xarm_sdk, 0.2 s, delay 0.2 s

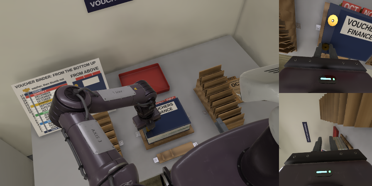R 345 -200 137, 100 0 0, 0 -6 -100, 25. L 446 91 107, 1 0 -100, 15 -99 0, 23. Base. Camera 6 198 1034, 56 -12 -82, -33 -94 -9
right.set_servo_cartesian([345.0, -199.9, 137.4, -90.0, -3.4, -89.7])
right.set_gripper_position(194)
left.set_servo_cartesian([446.3, 90.9, 107.5, 179.8, -0.3, 8.9])
left.set_gripper_position(181)
base.move(0.0, 0.0, 0.0)

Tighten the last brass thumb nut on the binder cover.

right.set_servo_cartesian([344.9, -200.2, 137.4, -89.9, -3.4, -89.7])
left.set_servo_cartesian([445.9, 90.0, 107.7, 180.4, -0.3, -42.7])
left.set_gripper_position(134)
base.move(0.1, -0.1, 0.0)
